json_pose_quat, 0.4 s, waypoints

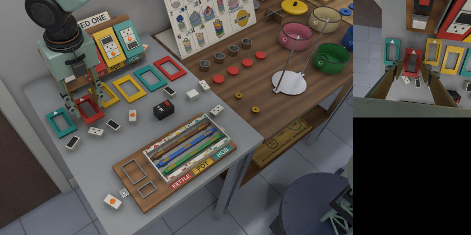R 694 -737 58, 1 -1 -100, -100 1 -1, 58. Base. Camera 829 -112 747, -38 -48 -79, -80 61 1
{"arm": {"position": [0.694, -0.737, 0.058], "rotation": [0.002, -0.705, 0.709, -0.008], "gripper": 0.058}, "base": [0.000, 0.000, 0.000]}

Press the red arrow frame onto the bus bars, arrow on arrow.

{"arm": {"position": [0.648, -0.590, 0.092], "rotation": [0.001, -0.705, 0.709, -0.002], "gripper": 0.049}}
